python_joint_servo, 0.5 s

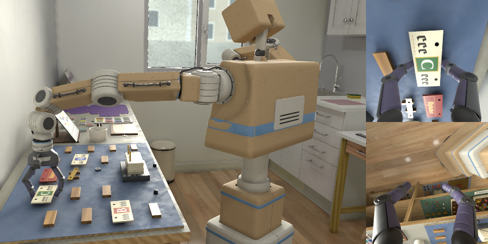R joints 121 34 -117 110 -73 20 28, 377 -260 151, 0 0 -100, -71 70 0, 68, tips 0 -43 146, 0 42 147. L joints 94 58 -129 36 -67 30 -50, 352 663 26, 0 0 -100, 55 83 0, 55, tips 0 37 146, 0 -34 147. Torso joints 491. Base. Camera -708 1072 518, 70 -68 -22, -69 -73 3
right.servo_j([2.114, 0.595, -2.042, 1.927, -1.271, 0.342, 0.487])
right.gripper.move(0.068)
right.move_thumb(0.000, -0.043, 0.146)
right.move_index(0.000, 0.042, 0.147)
left.servo_j([1.649, 1.011, -2.257, 0.627, -1.178, 0.522, -0.870])
left.gripper.move(0.055)
left.move_thumb(0.000, 0.037, 0.146)
left.move_index(0.000, -0.034, 0.147)
torso.move(0.491)
base.move(0.000, 0.000, 0.000)

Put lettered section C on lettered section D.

right.servo_j([2.115, 0.595, -2.042, 1.928, -1.271, 0.341, 0.488])
right.gripper.move(0.069)
right.move_thumb(0.000, -0.044, 0.146)
right.move_index(0.000, 0.043, 0.147)
left.servo_j([1.719, 1.038, -2.243, 0.683, -1.236, 0.469, -0.877])
left.gripper.move(0.039)
left.move_thumb(0.000, 0.029, 0.145)
left.move_index(0.000, -0.024, 0.145)
